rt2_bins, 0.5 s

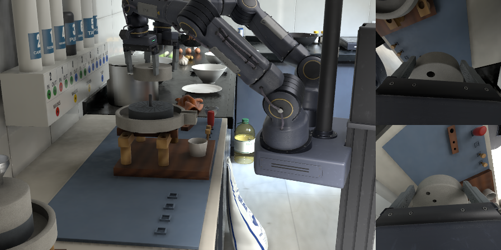R 555 34 250, 1 12 -99, -99 13 1, 108. L 567 142 252, -1 -13 -99, 99 -11 0, 99. Base. Camera -246 1548 565, 40 -87 -30, -91 -42 0

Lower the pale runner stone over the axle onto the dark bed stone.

0 96 193 137 128 128 128 32 95 192 138 127 128 127 32 128 128 128
